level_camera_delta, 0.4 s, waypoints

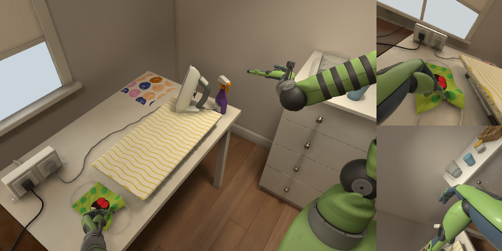R 284 553 861, -52 23 82, 85 22 48, 118, tips 15 -28 141, 23 110 144, 6 110 144. L -305 982 519, 32 61 72, 92 -1 -39, 0, tips 19 -33 147, 15 -46 141, 7 -37 67. Camera 1012, 0 70 72, 100 -1 0

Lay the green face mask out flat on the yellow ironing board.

R501500500500500500500 L489396503501475500500t496488499i502510497m500500498
